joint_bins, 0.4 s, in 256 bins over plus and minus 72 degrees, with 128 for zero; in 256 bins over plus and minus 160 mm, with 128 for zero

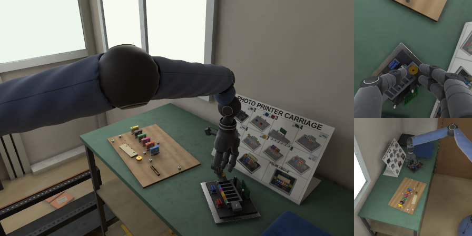R joints 61 130 -92 78 -68 23 107, -53 -1079 88, 0 0 -100, 42 -91 0, 28, tips 0 -26 177, 15 24 178, -15 24 178. Torso joints 627. Base. Camera -692 -567 736, 79 -39 -47, -45 -89 -1

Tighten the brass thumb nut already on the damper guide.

113 128 124 130 145 139 57 47 128 128 128 128 128 128 128 128 128 128 128 128 128
